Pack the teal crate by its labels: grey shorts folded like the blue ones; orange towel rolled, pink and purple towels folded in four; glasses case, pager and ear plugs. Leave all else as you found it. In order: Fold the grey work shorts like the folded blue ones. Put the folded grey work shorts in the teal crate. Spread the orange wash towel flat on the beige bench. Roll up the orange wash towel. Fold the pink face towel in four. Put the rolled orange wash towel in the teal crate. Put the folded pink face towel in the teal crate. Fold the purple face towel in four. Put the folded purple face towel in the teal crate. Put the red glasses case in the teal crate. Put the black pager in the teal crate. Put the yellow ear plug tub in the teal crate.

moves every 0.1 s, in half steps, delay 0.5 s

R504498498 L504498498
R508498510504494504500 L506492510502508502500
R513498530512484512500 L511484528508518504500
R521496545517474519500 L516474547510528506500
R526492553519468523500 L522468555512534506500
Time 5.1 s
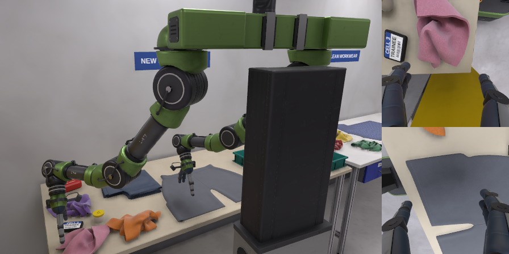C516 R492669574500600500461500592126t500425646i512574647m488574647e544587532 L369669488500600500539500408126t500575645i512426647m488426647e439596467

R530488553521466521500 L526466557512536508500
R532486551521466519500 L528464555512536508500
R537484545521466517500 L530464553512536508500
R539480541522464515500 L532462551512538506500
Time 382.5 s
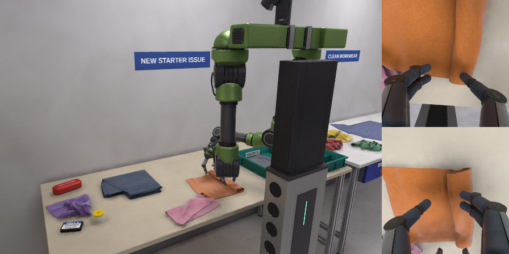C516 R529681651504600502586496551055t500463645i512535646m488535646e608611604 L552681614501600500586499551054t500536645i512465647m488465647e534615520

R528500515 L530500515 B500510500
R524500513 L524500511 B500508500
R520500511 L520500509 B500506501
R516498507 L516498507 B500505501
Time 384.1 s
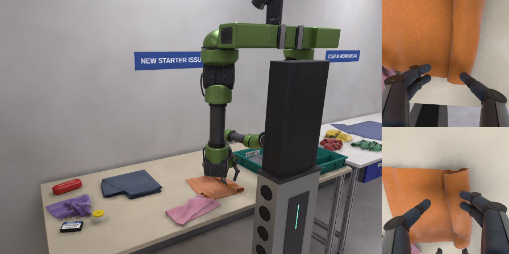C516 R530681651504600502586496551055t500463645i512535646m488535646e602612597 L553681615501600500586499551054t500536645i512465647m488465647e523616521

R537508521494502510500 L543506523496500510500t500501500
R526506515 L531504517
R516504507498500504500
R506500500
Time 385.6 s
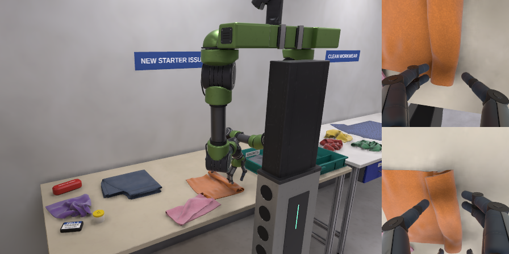C516 R540684657494600496586507551062t500460645i512539646m488539646e606613598 L564684622493600496586508551062t500540645i512461647m488461647e527615533

R500510498496500508500 L502510500494500508500
R502522500492500514500 L502522500489500516500
R504532500489500520500 L504532500487500522500
R504536500487500522500t500501500i500499500m500499500 L504536500487500522500t500499500i500501500m500501500
R504536500489500522500 L504536498487502520500
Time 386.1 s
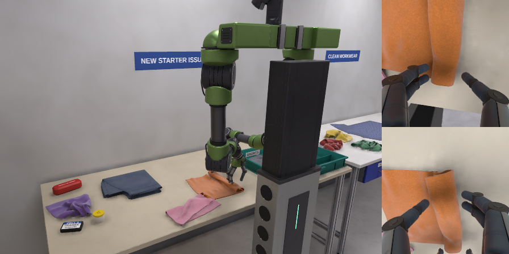C516 R540684657494600496586507551062t500460645i512539646m488539646e606613598 L564684621493600496586508551062t500540645i512461647m488461647e527615533

R502534498489500518500t500504500i500496500m500496500 L502536498489502518500t500496500i500504500m500504500
R498526496t500505500i500495500m500495500 L498526496494500512500t500495500i500505500m500505500
R492516494t500505500i500495500m500491500 L494516494496500508500t500495500i500505500m500505500
R490508494t500505500i500495500m500495500 L490508494t500495500i500505500m500505500
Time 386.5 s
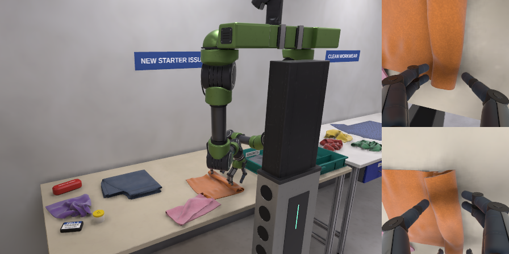C516 R540688657485599491585517550062t500460645i512539646m488539646e606613600 L564688622483598490584519550062t500540645i512461647m488461647e529614538

R490504492t500508500i500492500m500492500 L488508490498500504500t500492500i500509500m500509500
R488504490502500498500t500510500i500490500m500495500 L486506490t500498500i500502500m500502500
R488502490504500494500m500492500 L486504490500500502500t500494499i500505499m500505499
R488498490504500492500t500501500i500500501m500499500 L484502489t500490498i500508498m500508498
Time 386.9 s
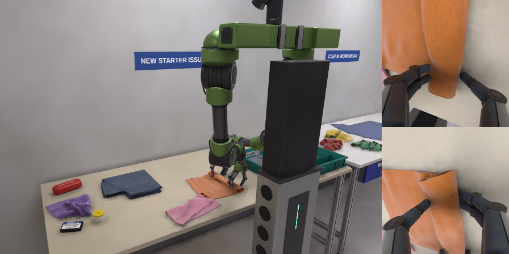C516 R540693657478597487583526549054t500464645i512535646m488535646e606612602 L564692622476596486583528549054t500536645i512465647m488465647e531613542

R488496492504500492500t500505499i500497500m500495500 L486500490t500489498i500509498m500509498
Rt500509497i500493498m500493498 L490498492t500491499i500507499m500508499
Rt500512497i500491498m500491498 Lt500493499i500506499m500506499
R498498496t500510497i500492498m500492498 Lt500495499i500506499m500506499
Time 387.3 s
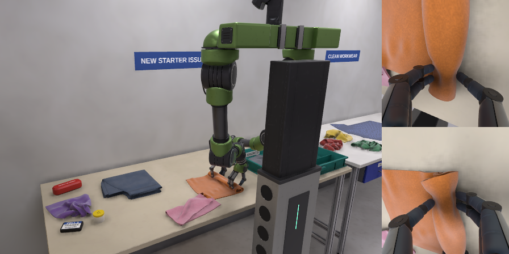C516 R538693656479597487583525549036t500473646i512525646m488527646e605612602 L563693621475596485582529549041t500529645i512471647m488471647e531613542

Ri500494499m500494499 Lt500495499i500506499m500505499
Rt500506499i500495499m500494499 Lt500496499m500505499
Ri500495499 Lt500496500i500505500m500504500
Rt500505499i500495499m500495499 Lm500504500
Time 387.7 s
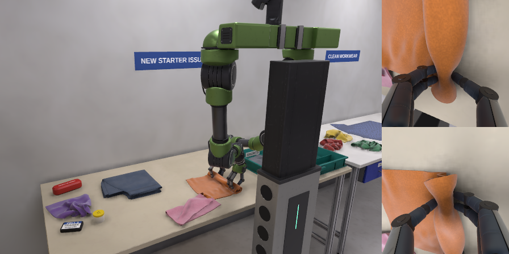C516 R536693655482598489584521550026t500479644i512522646m488522646e605612602 L561693620475596485582529549022t500519643i512479645m488480645e531614541

Rt500506498i500495499m500495499 Lt500496499i500505499
Ri500495499 Lt500495499i500506499m500505499
Rm500495499
Li500506499m500505499
Lt500495499m500505499
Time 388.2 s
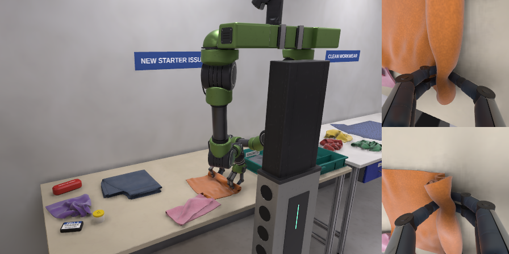C516 R536693655482598489584521550015t500484643i512517645m488517645e605612602 L561693619474596485582530549012t500514643i512484645m488485645e530614541

Rt500506499i500495499 Lt500495498i500507498
Lm500506498
R498500498t500506498m500495499 Lt500494498
Rt500507498m500494499
Ri500494499
hold
Ri500494498m500494498
Rt500507497i500493498m500493498
hold
R500496498502500498500 L500496498502500496500
R500488498504500496500i500494498 L496488496506500488500
R500482498506500492500 L494482494511500482500
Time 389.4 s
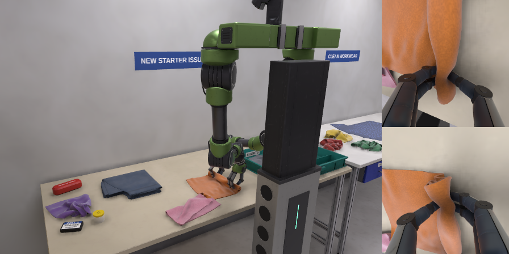C516 R536693655482598489584521550012t500486644i512515646m488515646e605612602 L561693619474596485582530549009t500512643i512486645m488487645e530614541

R498476498506500490500 L492478494513500476500
R498476496509500484500 L490476492517500473500
R496476494513500476500t500507498 L488476492519500469500m500505499
R494476494519500471500 L484478489521500467500i500506499
R494476494521500465500 L482478487521500465500
R492480494523500463500t500507498 L482480487521500463500m500505499
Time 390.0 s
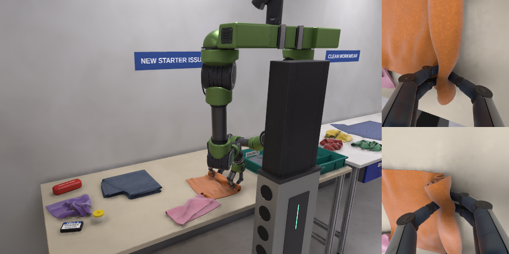C516 R536691655486599492585517550012t500486644i512515646m488515646e605612600 L560691619482598489584521550008t500512644i512487645m488488645e528615536

R492486494523500463500 L482486487523500463500t500493497
R492490494523500463500i500493498 L480492487523498463500t500492497m500505498
R492494494523500463500m500492497 L480496487523498463500i500506498m500505498
R490498494523500465500 L480500487521500465500
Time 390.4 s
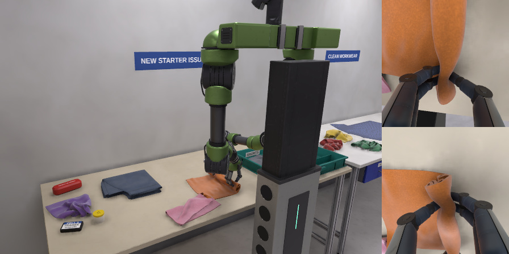C516 R536687655500600500586500551011t500487643i512515646m488515646e604613598 L558687618500600500586500551007t500513644i512488645m488488645e524616526

R490502494521500467500 L482506487521500465500
R490508494521500467500t500506498 L484510489521500467500
R490510494521500467500 L486512490519500467500
R490512494519500469500 L488512492519498471500
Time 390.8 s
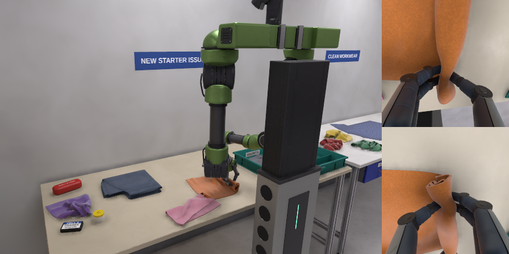C516 R535686654519598511584478550011t500488643i512515646m488516646e601612598 L556686617519598511584479549007t500513644i512488645m488489645e523615519

R492514494517500473500 L490514494517498473500
R494516494515500474500 L492516494517500475500
R494516494515500476500 L494518496515500474500
R494512494513500480500 L496514496513500480500
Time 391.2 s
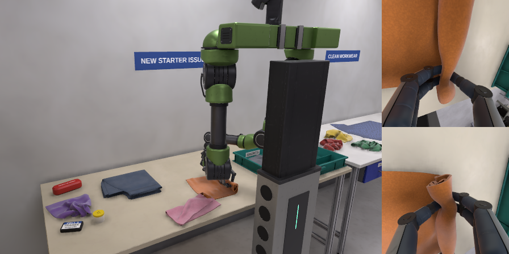C516 R534687654539589523577454545010t500488643i512515647m488516646e593610599 L553687615539589523577455545007t500513644i512489645m488489645e525615514

hold
L500504498504500494500
hold
hold
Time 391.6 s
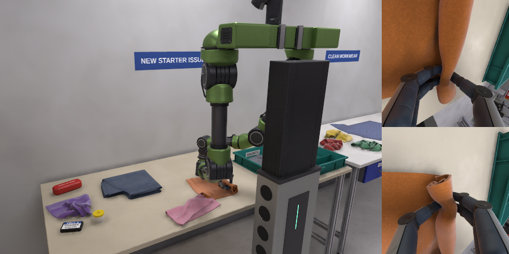C516 R533689653551581530569441541010t500488643i512515646m488516646e588608600 L552689614551581530570441541007t500513644i512489645m488490645e525615514

hold
hold
hold
R502500500
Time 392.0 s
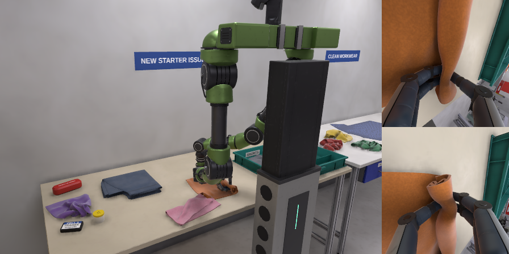C516 R532690653556576533565435538010t500488643i512515646m488516646e583606600 L552690614556576533565434538007t500513644i512489645m488490645e525615516

L502498498
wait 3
R506490502 L500490498
R510480504 L500480498
R514472504 L502474498
R516470505 L502472498
R518472507 L504472500
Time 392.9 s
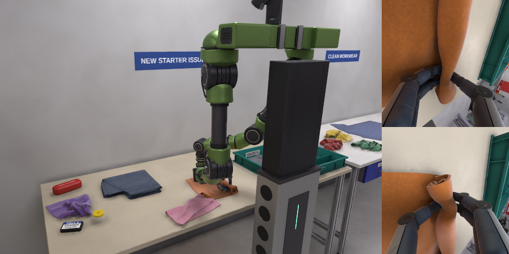C516 R532690653556576533565435538010t500488643i512515646m488516646e583606601 L552690614556576533565434538007t500513644i512489645m488490645e525615516

R518474511 L506474502
R522476511 L506476502
R520478511 L506478502
R516484507
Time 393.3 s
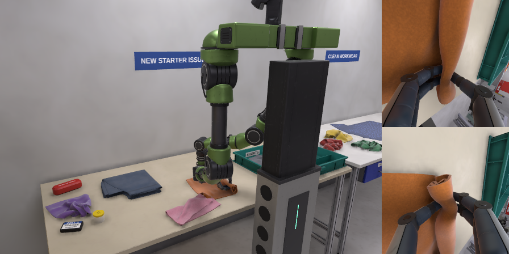C516 R533688653556576533565435538010t500488643i512515646m488516646e584607600 L552688614556576533565435538007t500513644i512489645m488490645e526615515

R510490504
L502496498
hold
L502498498
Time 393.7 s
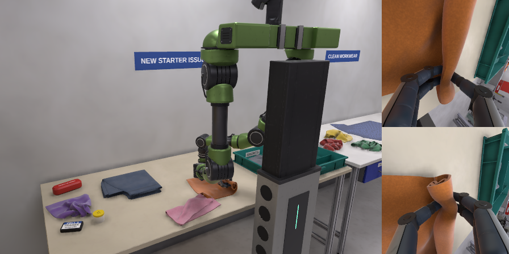C516 R536684655556576533565435538010t500488643i512515646m488516646e588608599 L552684615556576533565435538007t500513644i512489645m488490645e526615513

hold
hold
hold
L504498498
